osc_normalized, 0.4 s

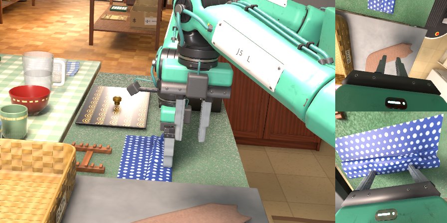R 520 59 745, 0 0 -100, 0 -100 0, 100. L 493 338 913, 0 -1 -100, -100 0 0, 28. Base. Camera 550 1092 1229, -2 -94 -35, -100 -1 8

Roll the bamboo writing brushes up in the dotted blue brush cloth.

[0.267, -0.001, -0.001, 0.000, 0.000, 0.000, -0.81, 0.002, 0.000, -0.001, 0.000, 0.000, 0.000, 0.50, 0.000, 0.000, 0.000]
